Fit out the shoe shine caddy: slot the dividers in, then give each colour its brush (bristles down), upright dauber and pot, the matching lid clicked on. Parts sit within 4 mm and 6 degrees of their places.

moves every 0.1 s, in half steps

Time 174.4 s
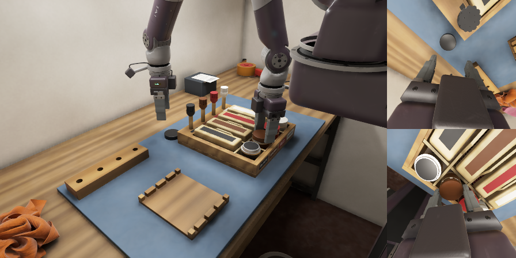C530 R552601411500600500474500597054e540474411 L475593435500600500494500400071e503485397

R502510501
R502510501
R502510501
R504508501
R504500501
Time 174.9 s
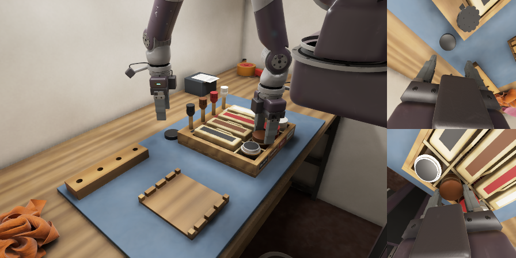C530 R552601411499600500474500597054e540475411 L475593435500600500494500400071e503485397

R504490501
R502488501
hold
hold
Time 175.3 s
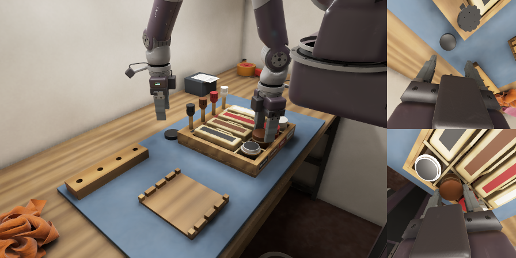C530 R552600411500600500474500597054e541474411 L475593435500600500494500400071e503485397

hold
R501504498 L507498504
R501508498 L516502509
R501504498 L523524514
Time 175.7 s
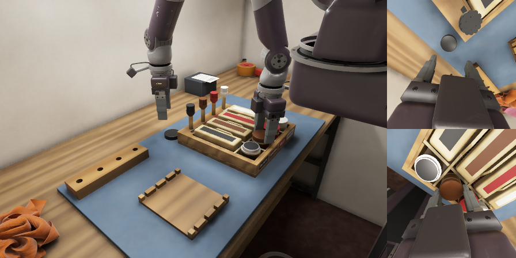C530 R552601411500600500474500597054e540475411 L476593436500600500494500400071e504485397

R501500498500502500510 L526544517
R500500500500502500504 L520542511
L511530504
R501498498 L506514502
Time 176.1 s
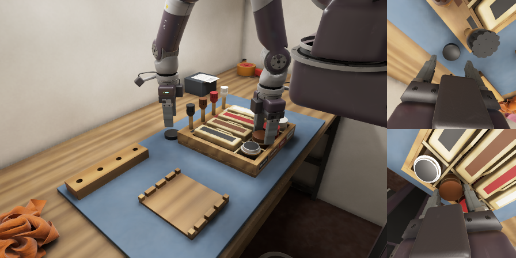C530 R551601411500600500475500597058e540475411 L480602439500600499494499400071e506493400

R501496498
R503484499 L503498499
R504470499
R504454506
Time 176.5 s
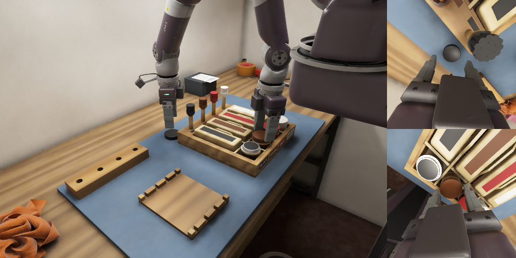C530 R551598411500600500475500597058e541472411 L480602439500600500494500400071e506493400

R509444518500502500512
R525450546500504500500
R539464576501506498500
R546474591503506499500
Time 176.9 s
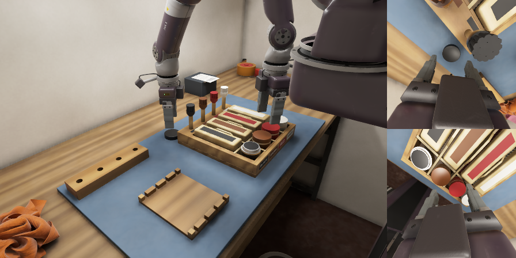C530 R556587420500600499478501598070e547461423 L480602439500600500494500400071e506493400

R548480593503506499500
R548480591503506499500
R548478591503506499500
R548478591503506499500
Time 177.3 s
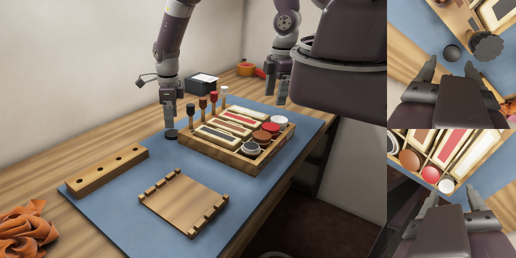C530 R566583440499600499482501598070e561456445 L480602439500600500494500400071e506493400

R548480591503506499500
R546480591503506499500
R545482588503506499500
R540496578503508497500
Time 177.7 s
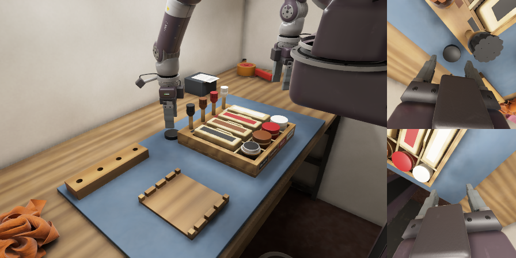C530 R574579458499600499486501599070e578452459 L481602439500600500494500400071e506493400

R532512563
R516522535503504499500
R504524508502506501500
R501516496
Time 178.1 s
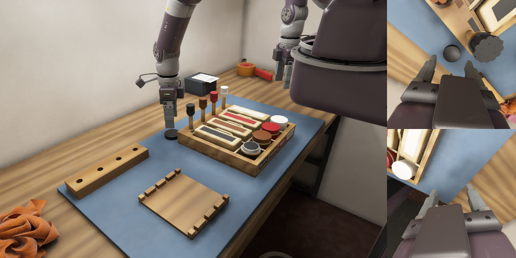C530 R580582469500600500490500599070e582456465 L481602439500600500494500400071e506493400

R501504496
hold
hold
hold
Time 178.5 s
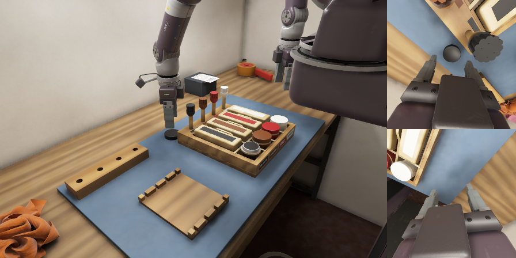C530 R580584469500600500491500600070e582457465 L481602439500600500494500400071e506493400

hold
hold
hold
R499498496 L499498497
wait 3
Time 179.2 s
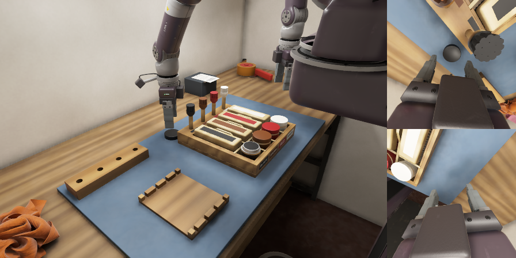C530 R580584469500600500491500600070e582457465 L480602439500600500494500400071e506493400

L501510496
L500524494
L500542494
L501554496
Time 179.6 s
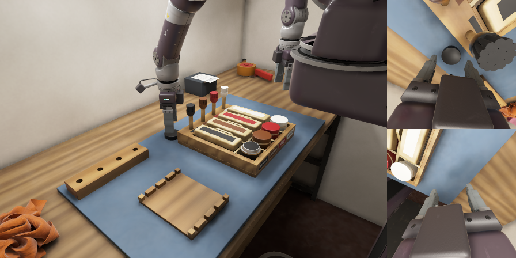C530 R580584469500600500491500600070e582457465 L480608439500600499494499400071e506499400

L501544498
L501528498
L501512496
L501502496
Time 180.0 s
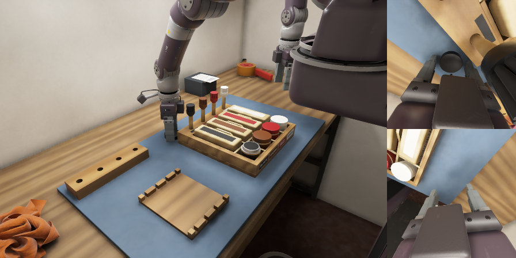C530 R580584469500600500491500600070e582457465 L480615439501600499494499400071e506506399

L501498498
hold
L501498498500500500460
L501498498500500500460
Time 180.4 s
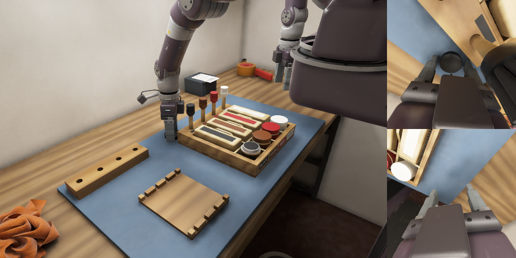C530 R580584469500600500491500600070e582457465 L480615439500600499494499400054e506506399

L501498498502500501460
L501498498502500501490
L501490496500500500490
L501476498500500500490
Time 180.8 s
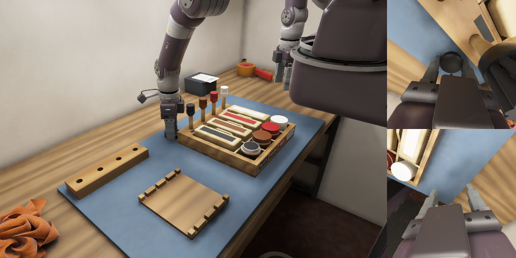C530 R580584469500600500491500600070e582457465 L480615439500600500494500400054e506505400

L501462498
L501450496
L501444498
L501444496
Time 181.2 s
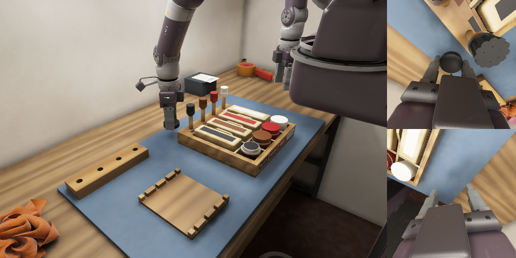C530 R580584469500600500491500600070e582457465 L480603439500600500494500400054e506495400

L499446477498492499500
L497448444498478499500
L502460415498468499500
L510476398498464499500
